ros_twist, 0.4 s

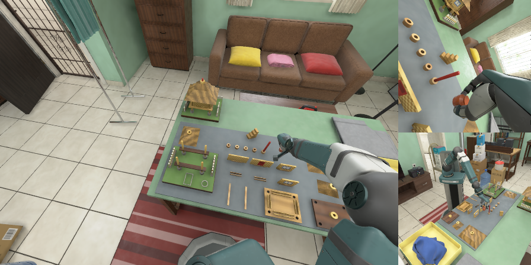R 489 479 118, 33 -9 -94, 29 96 1, 13, tips 15 27 124, 16 66 126, 7 44 63. Base. Head 72 54. Camera -37 242 803, 19 55 -81, 95 -32 0

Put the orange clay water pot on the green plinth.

twist: {linear: {x: -0.181, y: -0.009, z: 0.069}, angular: {x: 0.00, y: -0.01, z: 0.22}}
gripper: {position: 0.000}
thumb: {thumb_x: 0.000, thumb_y: 0.000, thumb_z: 0.000}
index: {index_x: 0.000, index_y: 0.000, index_z: 0.000}
middle: {middle_x: 0.000, middle_y: 0.000, middle_z: 0.000}
cmd_vel: {linear: {x: 0.000, y: 0.000}, angular: {z: 0.000}}
head: {pan: 0.00, tilt: 0.00}
